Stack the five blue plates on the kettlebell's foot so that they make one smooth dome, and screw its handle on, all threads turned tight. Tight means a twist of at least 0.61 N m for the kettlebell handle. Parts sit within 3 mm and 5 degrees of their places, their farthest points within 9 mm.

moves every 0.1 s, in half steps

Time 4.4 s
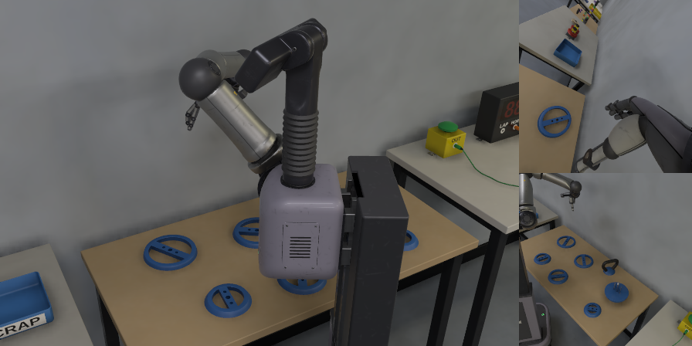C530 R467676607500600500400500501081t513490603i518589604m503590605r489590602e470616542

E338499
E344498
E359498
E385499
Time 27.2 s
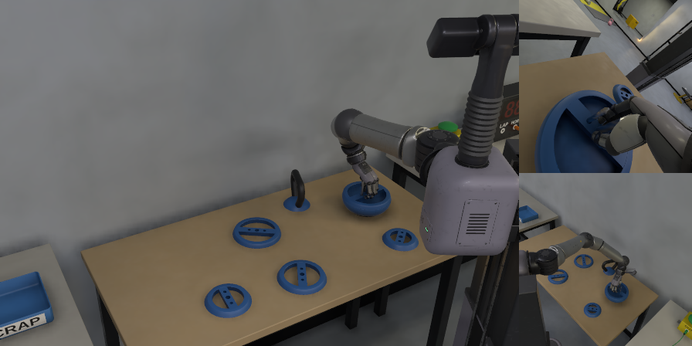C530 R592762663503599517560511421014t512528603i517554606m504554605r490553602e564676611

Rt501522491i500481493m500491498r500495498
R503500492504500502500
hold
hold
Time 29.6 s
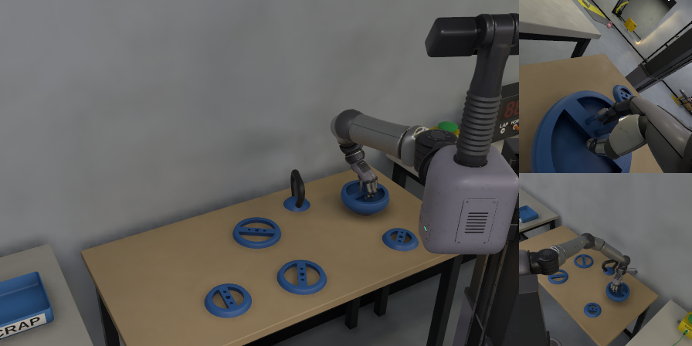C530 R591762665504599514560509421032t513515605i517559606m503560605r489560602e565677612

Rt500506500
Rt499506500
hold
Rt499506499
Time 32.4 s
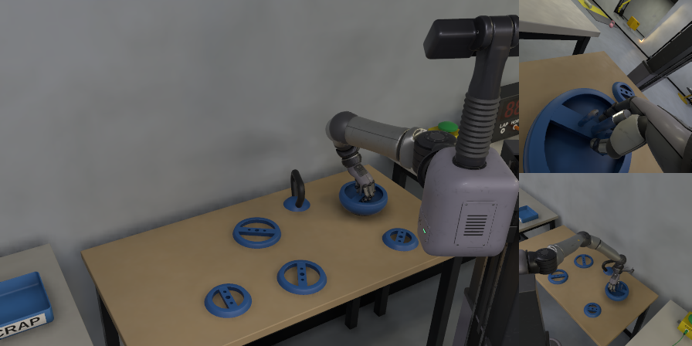C530 R589763662506598520561512422027t508520604i517559606m503560605r489560602e562677609

Rt505516496
Rt507515496
Rt508514497
Rt508513497r500498500
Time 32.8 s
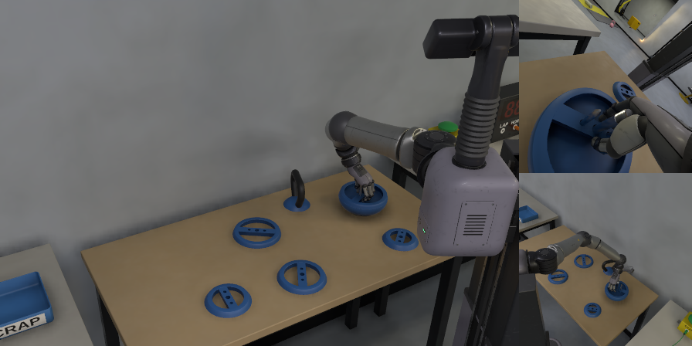C530 R588763662506598520562513422025t508522604i517559606m503560605r489562602e562676609

Rt509512497
hold
Rt510511498r501496500
Rt510510498
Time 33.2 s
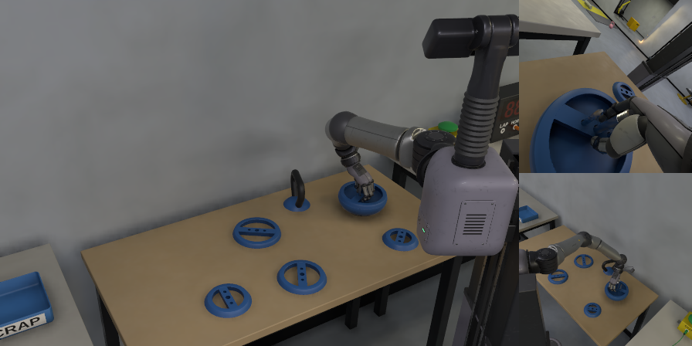C530 R588763663506598519562511422026t510521604i517559606m503560605r490561603e562677610

Rt510509498r501496499
Rt510509498r500496499
Rr500496499
Rt509510498
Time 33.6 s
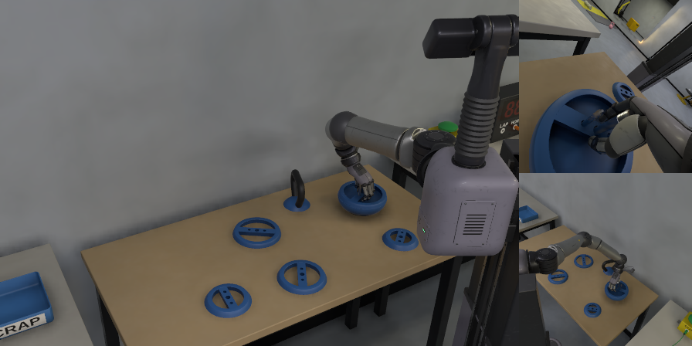C530 R588762663506598519562511422028t513519604i517559606m503560605r490560602e562677610

hold
Rt508510498
Rr500497499
hold
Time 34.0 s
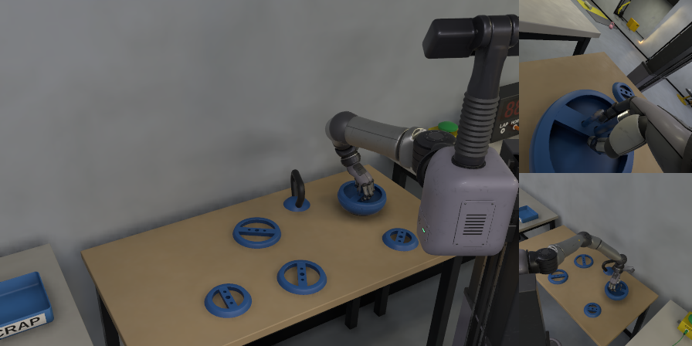C530 R588762663506598519562511422028t514518604i517559606m503560605r490559602e563677610

hold
hold
Rt507511499r500499500
Rt506511499
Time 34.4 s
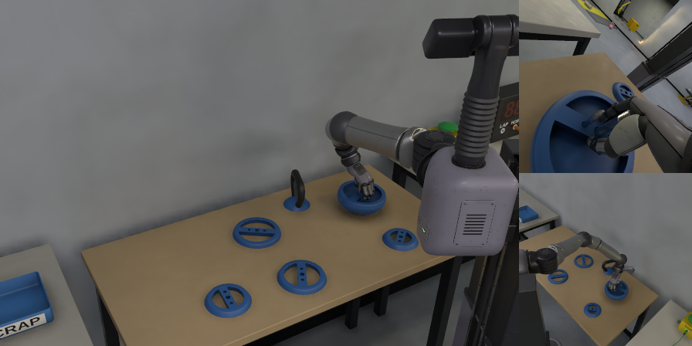C530 R588762663506598519562511422029t514518605i517559606m503560605r490558602e563677610

hold
hold
Rt506512498r500501500
hold
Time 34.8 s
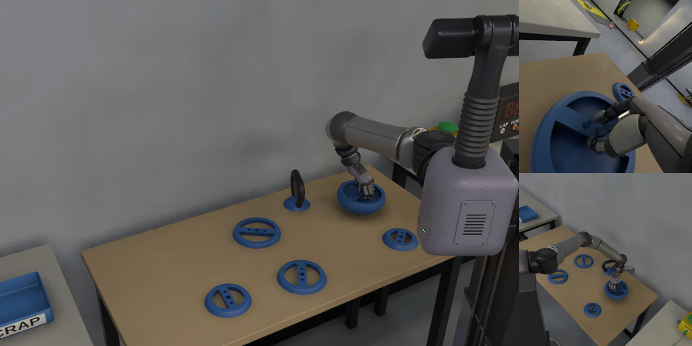C530 R588762663506598519562511422030t514517605i517559606m503560605r490558602e563677610

hold
Rt505512497r500501500
hold
Rt505514497
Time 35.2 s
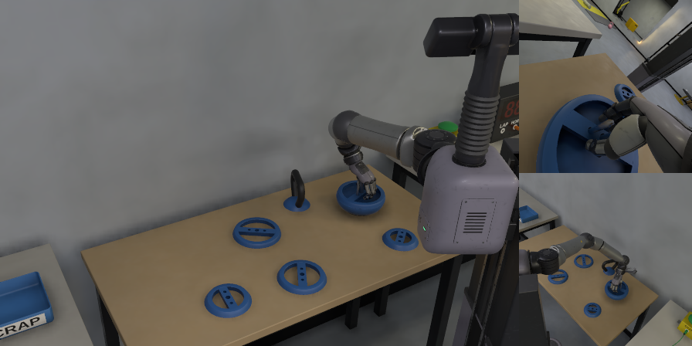C530 R591763665505599516561510421034t512513605i517559606m503560605r490560602e564677611

Rt506517497
Rt507520497
Rt507522497
Rt504521497
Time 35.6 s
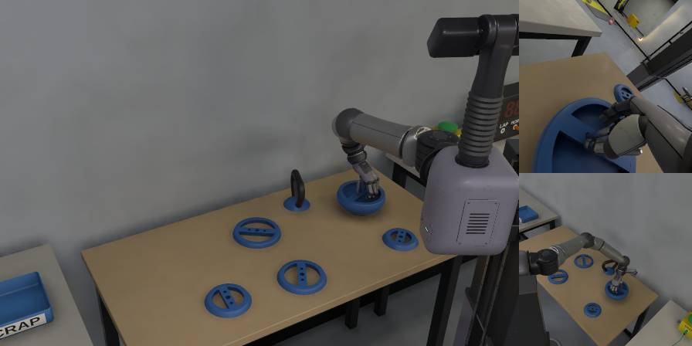C530 R592762664502599517560512421033t515514605i517559606m503560605r490560602e565676612

hold
Rt503521496
R505496490t502521495
R505490492t501521495
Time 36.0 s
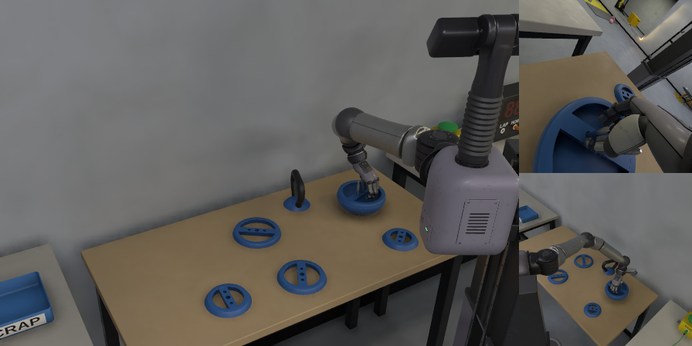C530 R592762664501599517560513421031t515516605i517559606m503560605r490560602e565675612

R505484492t501522495
R503476492t501521495
R503466490t501520495
R501458492t502510497
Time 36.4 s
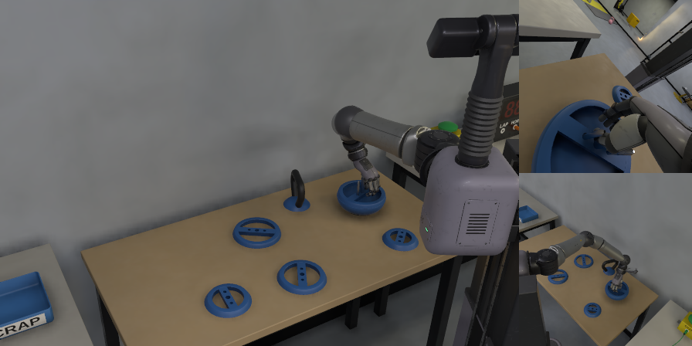C530 R593758664502599517559513421014t514533601i517559606m503560605r490560602e564674611

R501448494t501503499
R499438494t500497501
R498430496t499493502
R498428498t499490503
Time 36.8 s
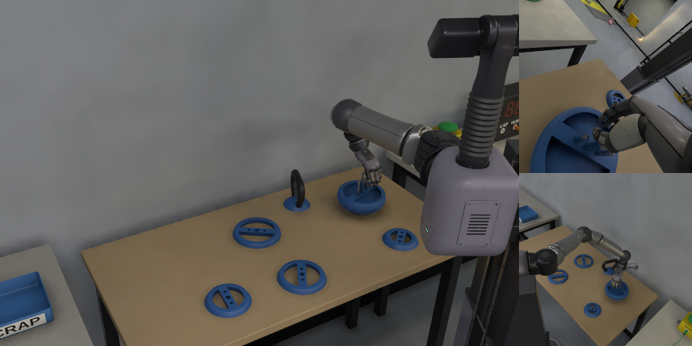C530 R593748663502598518559513421016t515531602i517559606m503560605r490560602e562668609

R500428498t498490502
R500436498t498491502
R502456498t499494501
R500476498t499496501
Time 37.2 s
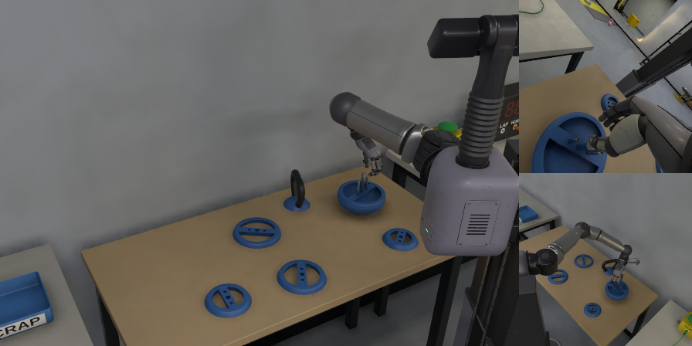C530 R593739664502598518560513421026t513521604i517559606m503560605r490560602e560662607

hold
hold
hold
hold
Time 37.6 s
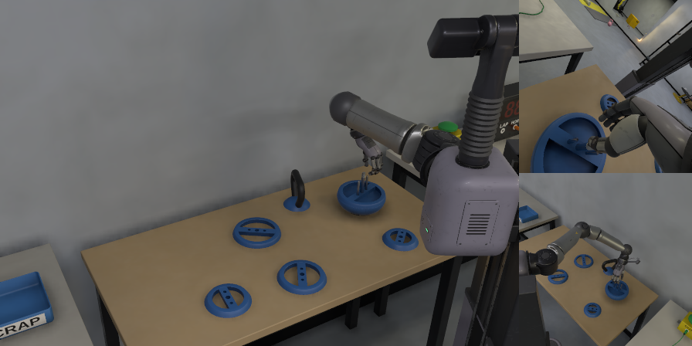C530 R592738664502598518560513421028t513519605i517559606m503560605r490560602e560662607

hold
R500500500
hold
hold
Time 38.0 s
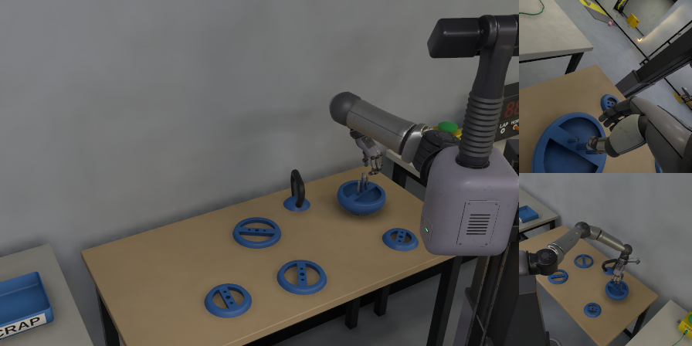C530 R592739664502598518560513421028t513519605i517559606m503560605r490560602e560662607

hold
R500500496
R491500493500492500500t500495500i500505500m500505501r500505500
R477500488500482500500m500505501
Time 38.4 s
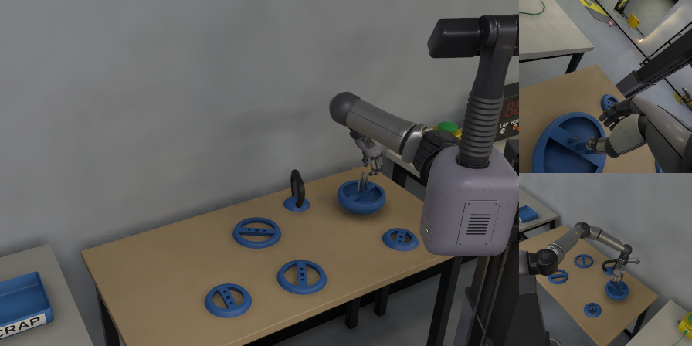C530 R592739664502598518561513422032t513517605i517562606m503562606r490562602e560662607

R458502480498468498500m500503500
R440504472498456498500e460492454
R423510465498442498500e454486439
R411512461498434498500
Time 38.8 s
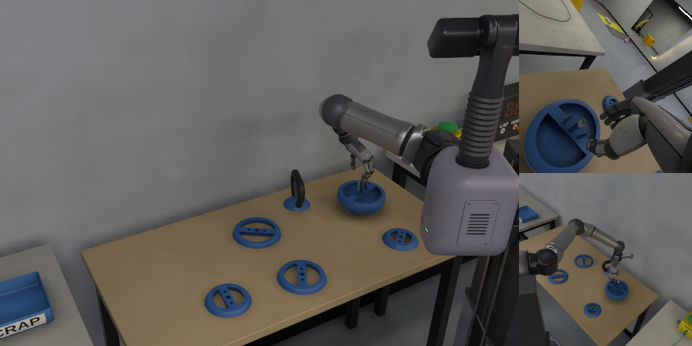C530 R582740659498598517579512440037t512514605i517564606m503564605r490565602e554661600

R403514459498428496500
R402512457498426496500e448506409
R402514457498424496500e453516407
R402514457498424496500
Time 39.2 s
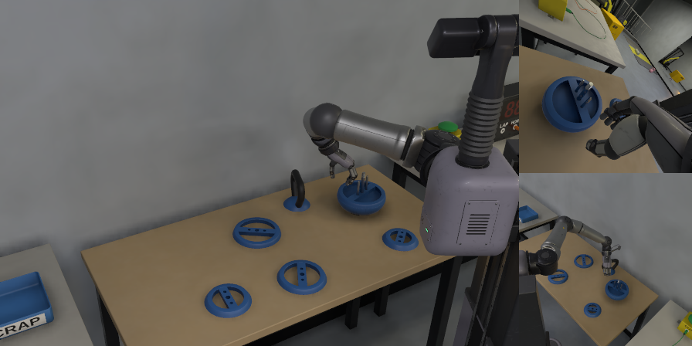C530 R565743652494599515597509479037t512514605i517564606m503564605r490565602e545661586

R404514457498426496500
R404514457500426496500
R404518457500426496500e478520416
R404524457500426496500e483524420
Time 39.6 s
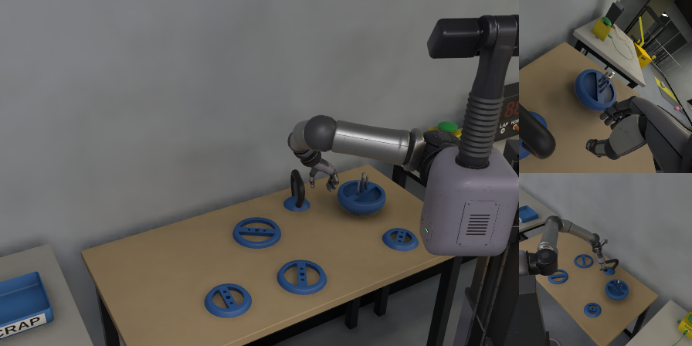C530 R549746646491599511597507522037t512514605i517564606m503564605r490565602e540662571

R404528457502426496500e487526428
R403534459502428496500e494520441
R403536459502428498500e495520447
R405538459502428498500e497528451
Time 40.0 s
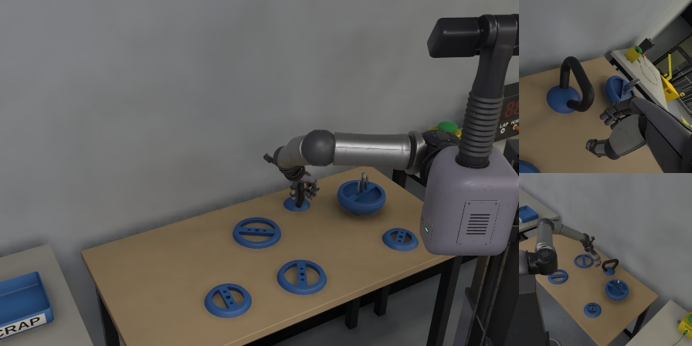C530 R532751639489599508580504560037t512514605i517564606m503564605r490565602e539667560

R405538459502428498500
R406538457502426498500e502532456
R405536459504428498500e503526466
R405536459504428498500
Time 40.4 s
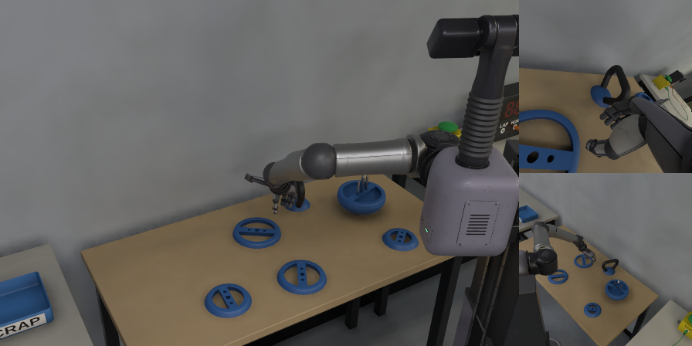C530 R516758632488599504548502587037t512514605i517564606m503564605r490565602e539672553

R411536461504432498500
R419536464502438498500
R436536472502450500500
R454540478502464500500
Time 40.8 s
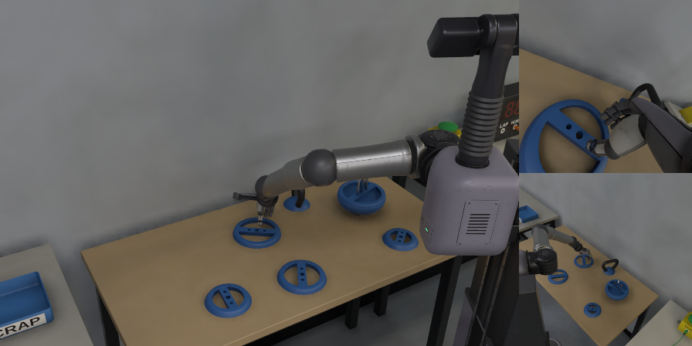C530 R503765626488599502516500599037t512514605i517564606m503564605r490565602e539675552

R473536487502478502500
R487528493e504532500
R496516496
hold
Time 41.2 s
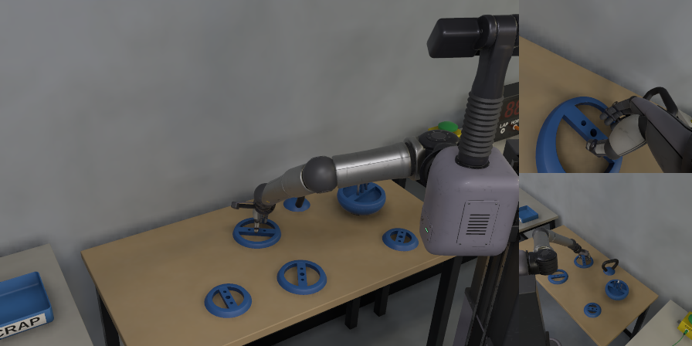C530 R500770625488599501509500600037t512514605i517564606m503564605r490565602e540680553

R500500498500500500500
hold
hold
hold
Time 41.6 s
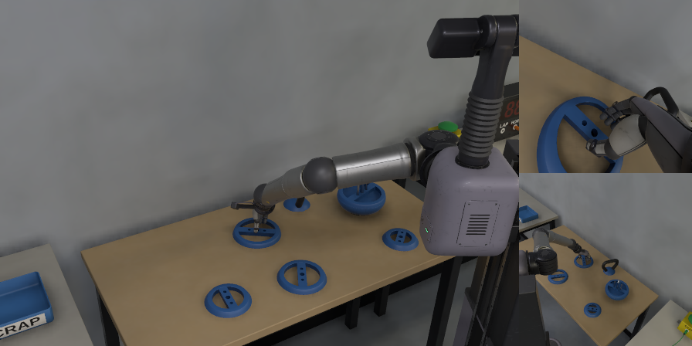C530 R500770625488599501509500600037t512514605i517564606m503564605r490565602e540681553

hold
hold
R502496498
hold
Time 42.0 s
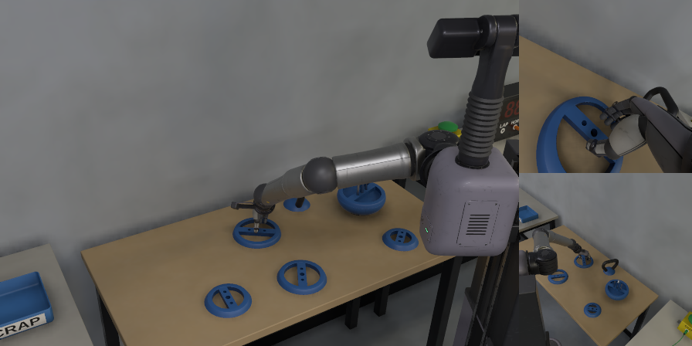C530 R500770625488599501509500600037t512514605i517564606m503564605r490565602e540681553

R502496498
hold
hold
R502500498
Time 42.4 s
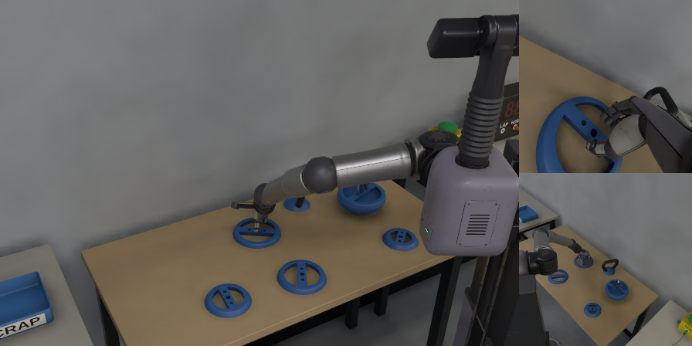C530 R500769625488599501509500600037t512514605i517564606m503564605r490565602e540681553

R502504496
R502510496
R500512496
R500512498
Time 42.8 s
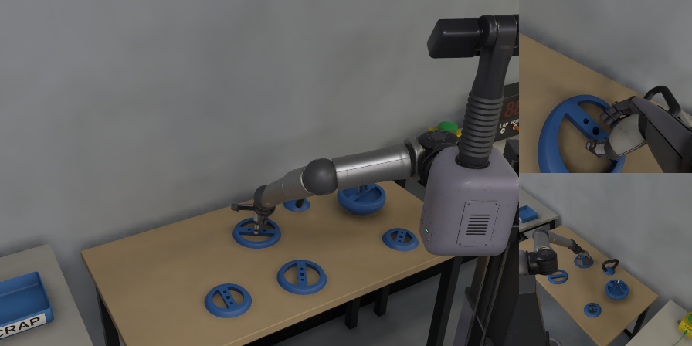C530 R500771625488599501509500600037t512514605i517564606m503564605r490565602e540682553

R502512500
R502512500
R502512498
R502512498
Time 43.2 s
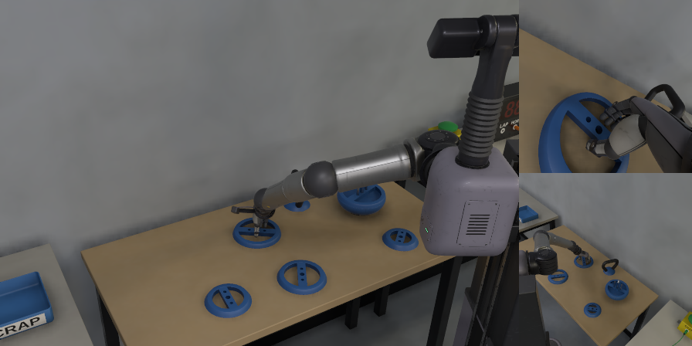C530 R501774625488599501509500600037t512514605i517564606m503564605r490565602e540684553

hold
R500502498
hold
hold
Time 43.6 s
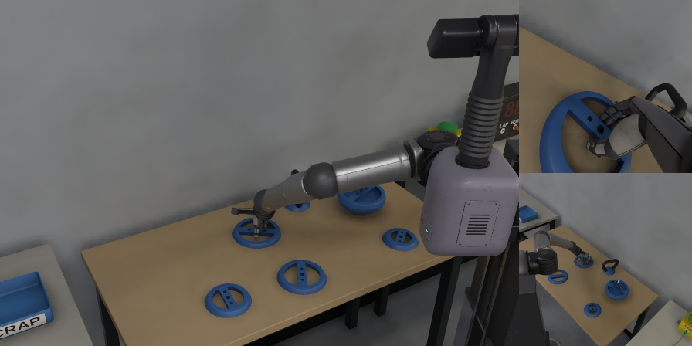C530 R500775625488599501509500600037t512514605i517564606m503564605r490565602e541685554

Rt500503500i500498500m500499500r500499500
Rt500511500i500489500m500491500r500491500
Rt500513500i500487500m500488500r500488500
Rt500504500i500497500m500496500r500492500
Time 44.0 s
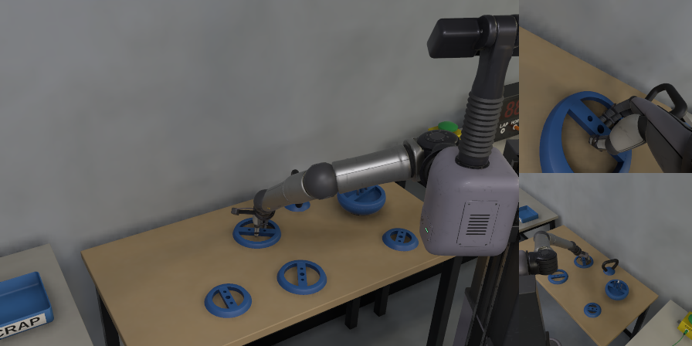C530 R500774625488599501509500600021t512522605i517556606m503556606r489556602e541685554

Rt501511497i500494498m500498499r500494500
Rt502523491i500487495m500495497r500497499
Rt504532486i499482493m500492497r500495498
Rm500492497r501494498
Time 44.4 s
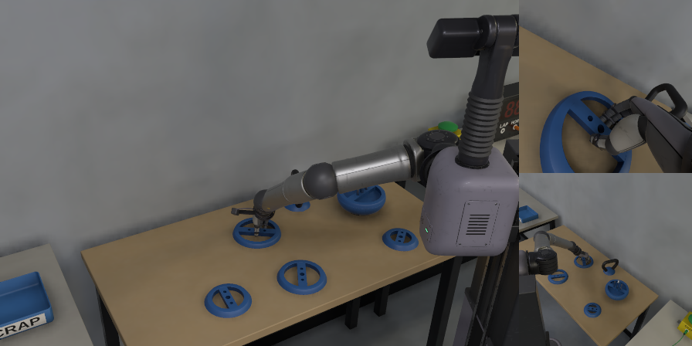C530 R500775625488599501509500600019t513524604i517555605m503556605r489556602e541685553

Rt504531486i499481493m501491497r501495498
R502492498
R502484498
R508468501500504500500
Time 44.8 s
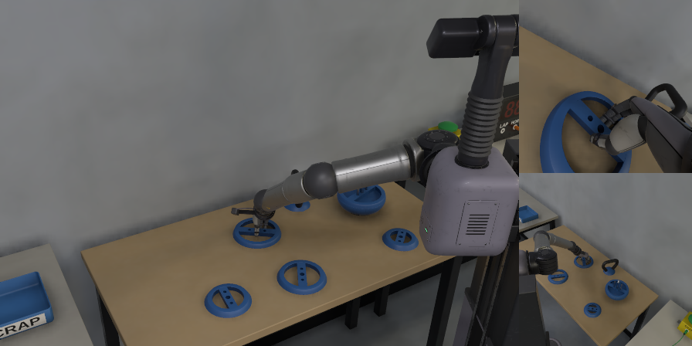C530 R501774625488599501509500600018t513524604i516555605m504555605r490555602e541685553

R514444503500510500500
R531420513502524502500
R554400519502538500500t502529487r500498500
R574394529502550500500
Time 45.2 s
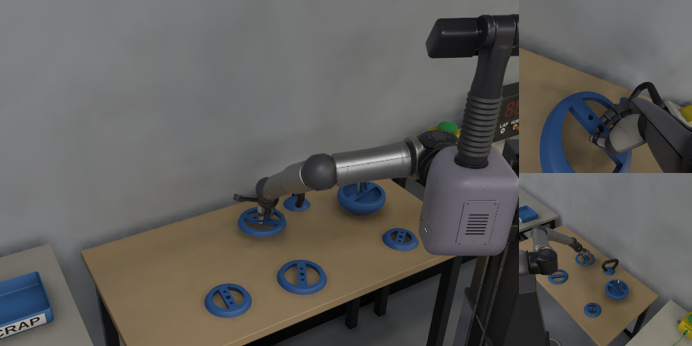C530 R506763628488599503523500597018t514525604i516555606m504555605r490554602e539678551

R581394532500558500500
R585398534500560500500t501528488i501481493m500493497r500496499
R585400534500562500500
R589412537500564500500
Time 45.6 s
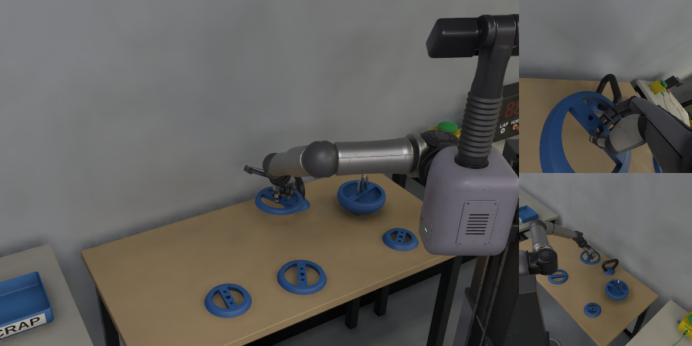C530 R520747634490599507555500584018t514524604i518555606m504555605r489554602e539668549

R595430537500568500500
R601450540500572500500t500527488i499482493
R604466542500576500500
R606476544500578500500
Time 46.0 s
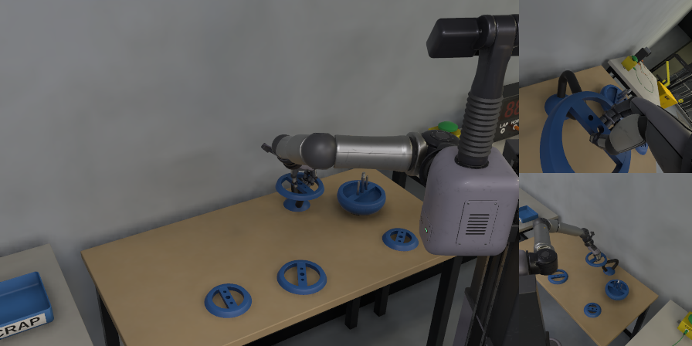C530 R536740641493599510584500554018t513524604i516555606m503555605r489554602e539665555

R606480544500578500500
R606480544500578500500
R606480544500576500500
R606480544500576498500
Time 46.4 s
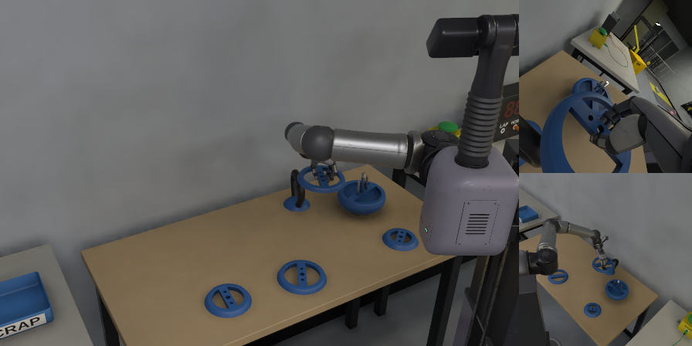C530 R553738649498599512599501512018t513524604i516555605m503555605r489554602e539667568

R608482544500576498500
R606484544500578500500
R606486544502578500500
R602488544502574500500
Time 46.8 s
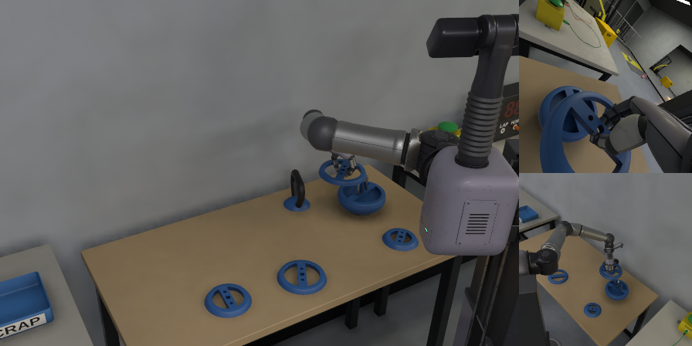C530 R571737657504599512595500468018t513524604i516555605m503555605r489554602e544669585

R599490539500570500500
R585494534500560500500
R572498527500550500500
R550502519500536500500
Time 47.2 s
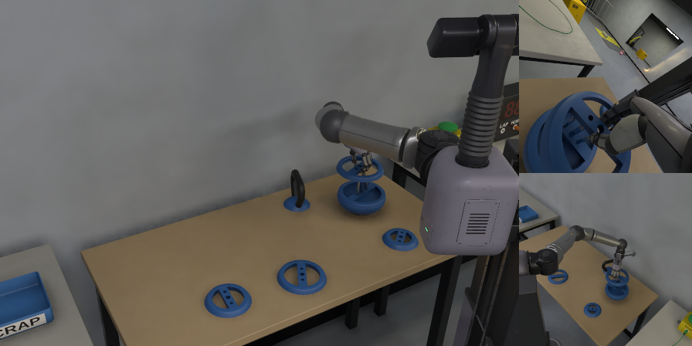C530 R585737664508599509578500438018t513524604i516555605m503555605r489554602e553671600

R533502511502524500500
R518500504502514500500t500528488
R508498499
hold
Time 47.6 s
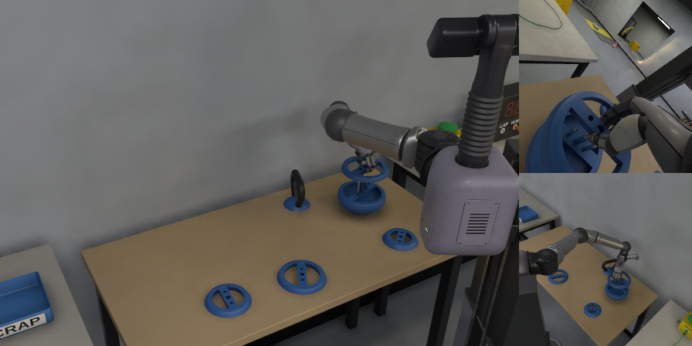C530 R588739665508599509572500431018t512524604i516555605m503555605r489554602e557673605

hold
hold
hold
hold
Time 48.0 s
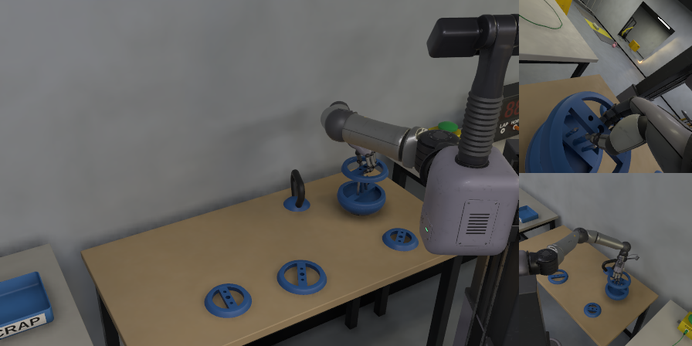C530 R588739665508599509573500431018t512524604i516555605m503555605r489555602e557673605

hold
hold
R498498496498496500500
R498504496498492500500
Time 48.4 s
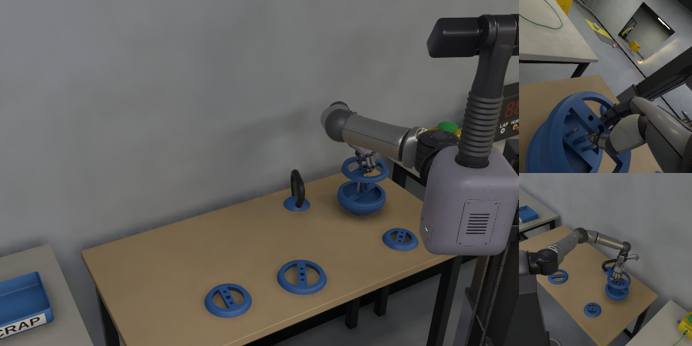C530 R588739665508599509573500432018t512524604i516555605m503555605r489555602e557673605

R498508496
R500510496
R500514496
R502522496
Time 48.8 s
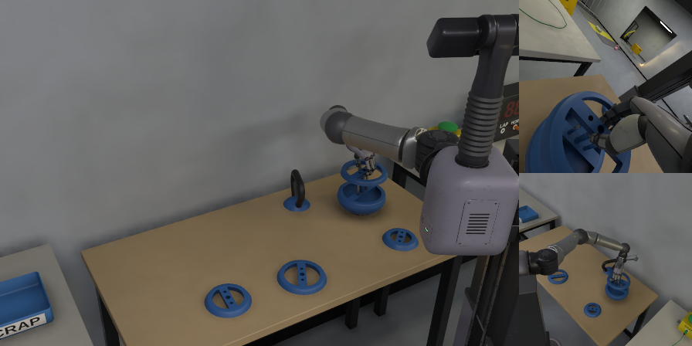C530 R587742665508599509575500434018t512524604i516555605m503555605r489555602e557674605

R502530496
R502534498
R502540496
R500544496
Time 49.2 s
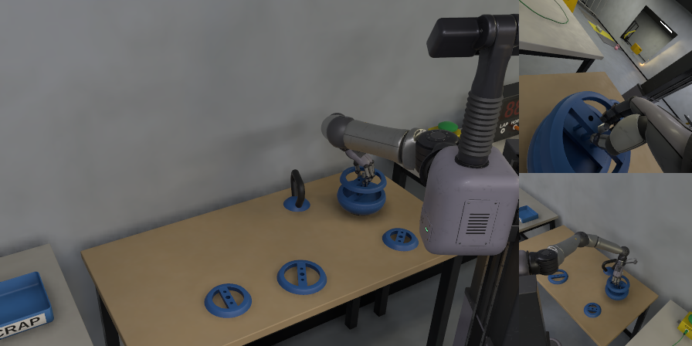C530 R588750665508599509575499434018t512524604i516555605m503555605r489555602e559678606

R500544496r501495498
R500540496
R500530496
R500522496
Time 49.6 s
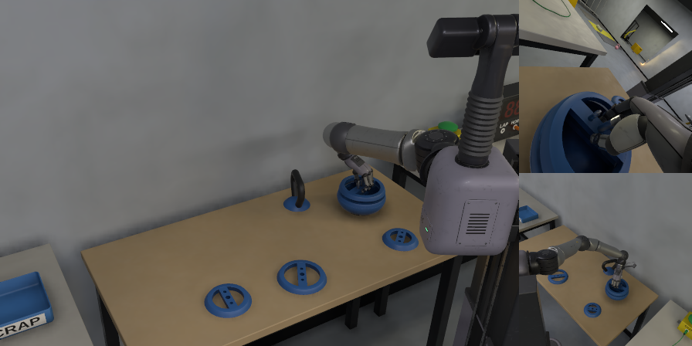C530 R588757665508599509575499434018t512524604i516555605m503555605r490555602e561683607

R502512496
R502506496
hold
hold
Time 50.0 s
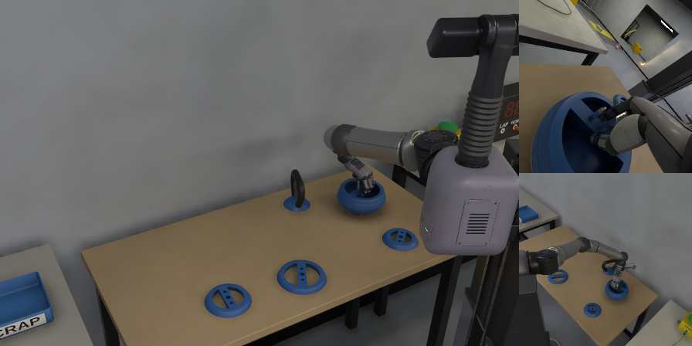C530 R588760665508599509575499434018t512524604i516555605m503555605r490555602e562685607

hold
R500500496t500522492i501487496m500494498r500497499
Rt500508498i501495499m500498499r500499500
Rt500499500i500501500m500501500r500501500
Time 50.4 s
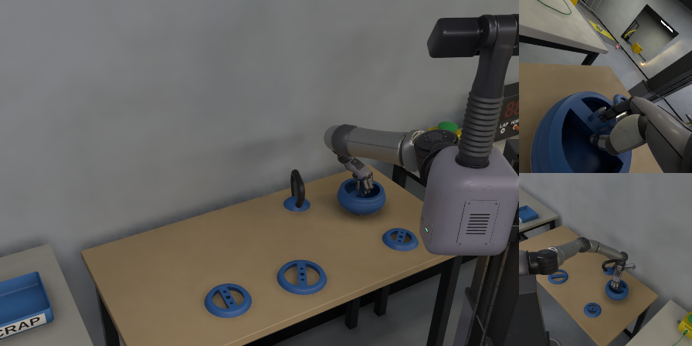C530 R588760665508599509575500434020t512523605i517555606m503555605r490555602e562685607

Rt500498500i499502500m500502500r500502500
Rt500498500i499504500m500504500r500504500
Rt500497500i499504500m500504500r500504500
Ri500502500m500502500r500502500
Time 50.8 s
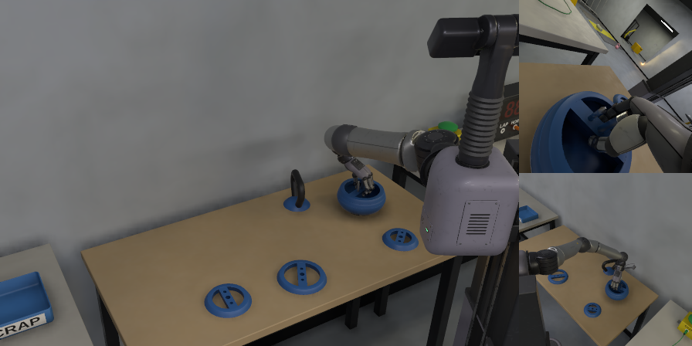C530 R588760665508599509575500434027t512520605i516559606m503559605r490559602e563685607

Rr500501500
R500490498t500495500i501504500m500503500r500504500
R500476498t500496500
R500454498i501503500m500503500
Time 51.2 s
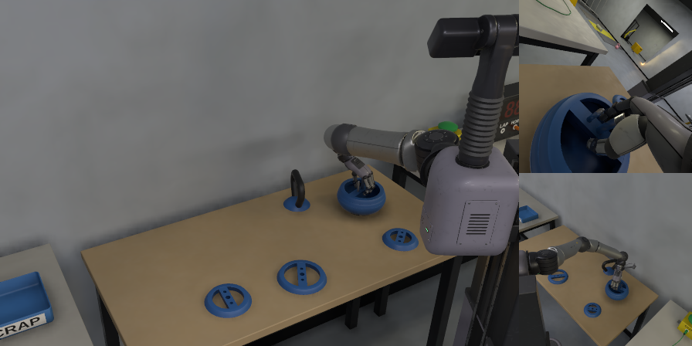C530 R588758665508599509575500434035t512516605i517563606m503562605r490563602e562685607

R500428498
R497408490500504500500r500501500e475440492
R488398477500514500500
R476416456500532500500
